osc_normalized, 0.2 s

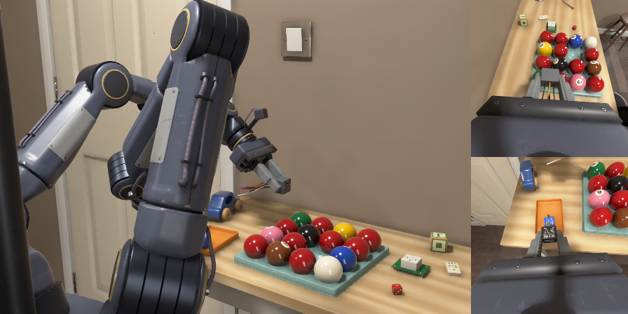R 378 25 82, 74 8 -67, 11 -99 0, 27. L 604 -70 126, -3 -78 -63, -100 3 0, 31. Base. Camera -406 -664 492, 79 56 -25, 58 -82 -1

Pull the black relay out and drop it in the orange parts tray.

[0.199, 0.018, -0.033, 0.004, -0.019, -0.022, 1.00, 0.000, 0.000, 0.000, 0.000, 0.000, 0.000, 1.00, 0.000, 0.000, 0.000]
